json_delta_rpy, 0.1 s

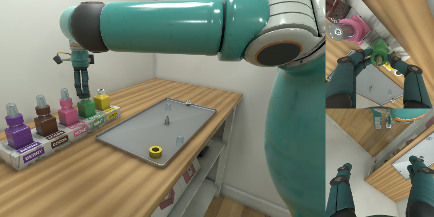R 294 -84 1161, 0 0 -100, 0 100 0, 126, tips 0 -75 146, 12 74 147, -12 74 147. L 497 572 931, 0 0 -100, 99 -10 0, 27, tips 0 22 145, 12 -22 146, -12 -21 146. Base. Camera -246 528 1170, 87 -30 -39, -31 -95 3

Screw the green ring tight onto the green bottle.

{"left": {"position": {"x": 0.3, "y": -0.9, "z": 0.2}, "rotation": {"roll": -0.2, "pitch": 0.2, "yaw": -12.1}, "grip": 0.10}}
